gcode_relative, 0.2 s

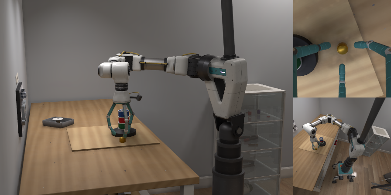R 530 -152 50, 0 0 -100, 95 32 0, 60, tips 0 -36 200, 32 19 199, -32 19 199. Base. Camera 1322 1380 538, -51 -84 -18, -86 52 -1

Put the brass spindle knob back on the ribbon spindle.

G91 G1 X0.4 Y0.2 Z-8.6 A0.0 B0.0 C0.0 S52.2
M100 (thumb) 0.0 3.4 0.0
M100 (index) -2.4 -2.3 0.1
M100 (middle) 2.4 -1.8 0.0
